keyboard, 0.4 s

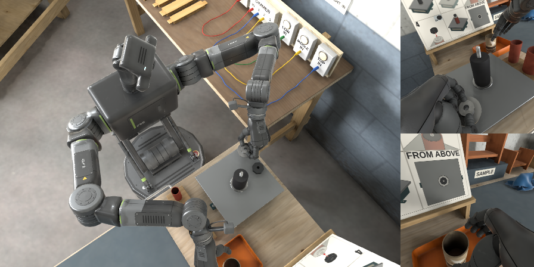R 28 1002 27, 50 86 -13, -24 0 -97, 69, tips 15 4 124, 21 88 126, 3 88 126, -13 85 122, -28 89 109. L 109 985 402, -36 91 -19, -43 1 90, 13, tips 18 -28 106, 17 -66 108, 7 -45 63, -10 -43 56, -22 -42 51. Base. Camera 1099, -4 90 43, 100 5 0

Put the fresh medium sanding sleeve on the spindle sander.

R> a43 r51 w28 q1 z5 thumb 0 1 0 ring 0 2 0 little 0 1 -1 L> x13
